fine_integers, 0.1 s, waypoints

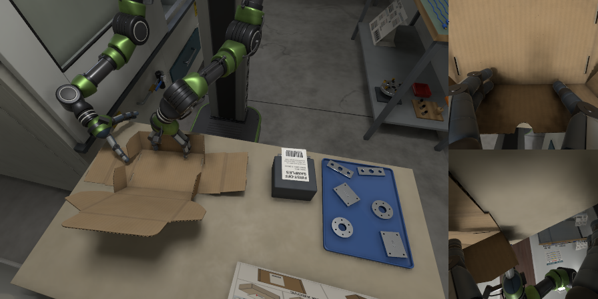R 591 -182 821, -26 71 -65, -95 -31 5, 126, tips 0 -103 127, 12 101 129, -12 102 129. L 620 -23 825, 18 0 -98, 3 -100 0, 100, tips 0 59 145, 12 -58 147, -12 -58 147. Base. Camera 1015 300 1472, -55 -17 -82, -24 97 -4
59113,-18215,82101,-20092,14993,9636,12610,0,-10321,12669,1151,10138,12918,-1152,10203,12871,62012,-2284,82497,-31265,-425,-2778,9977,0,5912,14511,1152,-5770,14689,-1151,-5779,14671,0,0,0

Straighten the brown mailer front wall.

59068,-18258,82014,-20091,14993,9634,12610,0,-10313,12677,1151,10275,12876,-1151,10218,12827,56710,-1746,82418,-31262,-432,-2773,9956,0,5974,14594,1152,-5760,14676,-1151,-5811,14667,26,-5,1
